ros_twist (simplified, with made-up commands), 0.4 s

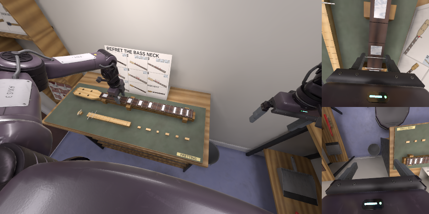R 419 -292 304, 0 0 -100, 0 100 0, 110. L 540 403 67, 0 0 -100, 100 2 0, 59. Base. Head 16 54. Camera 125 19 679, 56 16 -82, 27 -96 0

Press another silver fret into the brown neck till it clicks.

right_twist: {linear: {x: -0.001, y: -0.001, z: 0.000}, angular: {x: 0.00, y: 0.00, z: 0.00}}
right_gripper: {position: 0.110}
left_twist: {linear: {x: -0.002, y: -0.002, z: -0.010}, angular: {x: 0.00, y: 0.00, z: 0.00}}
left_gripper: {position: 0.049}
cmd_vel: {linear: {x: 0.000, y: 0.000}, angular: {z: 0.000}}
head: {pan: 0.00, tilt: 0.00}
